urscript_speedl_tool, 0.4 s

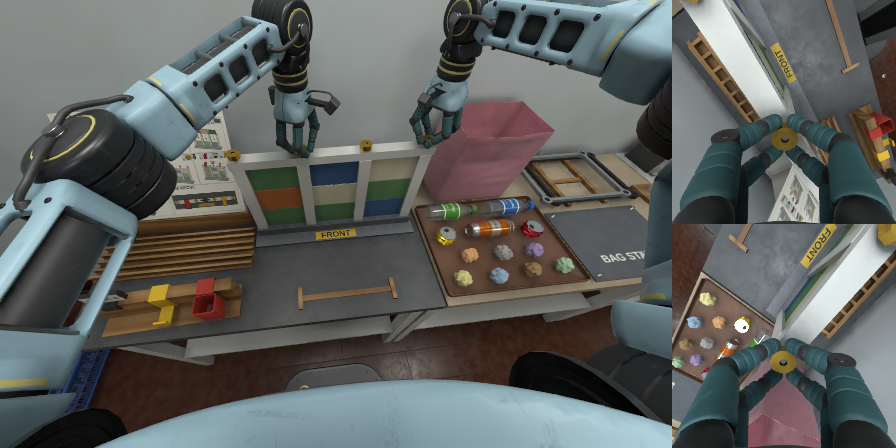R 216 336 482, 0 100 0, -70 0 72, 3, tips 19 -11 130, 19 9 130, -19 10 130, -19 -9 130. L -79 338 446, 0 100 0, -39 0 -92, 4, tips 19 10 130, 19 -9 130, -19 -9 130, -19 9 130. Base. Head -6 55. Camera 659, 0 82 57, 100 0 0

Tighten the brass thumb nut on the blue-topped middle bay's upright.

speedl(in_tool([0.000, 0.000, 0.000, 0.00, 0.00, 0.00]), a=5) # right
rq_move(213) # right
set_thumb([0.000, 0.001, 0.000]) # right
set_index([0.000, 0.005, 0.001]) # right
set_middle([0.000, 0.002, 0.000]) # right
set_ring([0.000, -0.001, 0.002]) # right
speedl(in_tool([0.000, 0.000, -0.001, 0.00, 0.00, 0.00]), a=5) # left
rq_move(212) # left
set_thumb([0.000, 0.003, -0.001]) # left
set_index([0.000, -0.001, -0.002]) # left
set_middle([0.000, -0.001, -0.001]) # left
set_ring([0.000, 0.002, -0.001]) # left
set_base([0.000, 0.000, 0.000])
set_head([0.00, 0.00])
